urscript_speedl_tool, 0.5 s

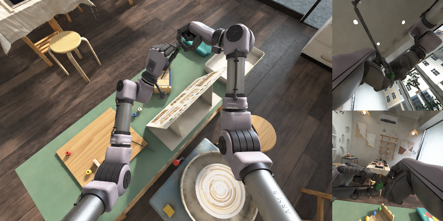R 53 452 501, -66 74 10, -44 -49 75, 0, tips 15 38 108, 21 50 110, 5 44 67, -12 41 60, -27 39 54. L 40 445 473, 67 0 74, 0 100 0, 8, tips 14 -29 124, 22 -59 125, 5 -45 63, -12 -42 56, -28 -40 51. Base. Head 0 65. Camera 806, 0 90 43, 100 0 0

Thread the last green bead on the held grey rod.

speedl(in_tool([0.000, 0.000, 0.000, 0.00, 0.00, 0.00]), a=5) # right
rq_move(255) # right
set_thumb([0.000, 0.000, 0.000]) # right
set_index([0.000, 0.000, 0.000]) # right
set_middle([0.000, 0.000, 0.000]) # right
set_ring([0.000, 0.000, 0.000]) # right
set_little([0.000, 0.000, 0.000]) # right
speedl(in_tool([-0.003, 0.002, 0.000, 0.00, 0.00, 0.00]), a=5) # left
rq_move(238) # left
set_thumb([-0.005, 0.023, 0.006]) # left
set_index([0.002, -0.023, 0.007]) # left
set_middle([0.000, 0.000, 0.000]) # left
set_ring([0.000, 0.002, 0.000]) # left
set_little([0.000, 0.000, 0.000]) # left
set_base([0.000, 0.000, 0.000])
set_head([0.00, 0.00])
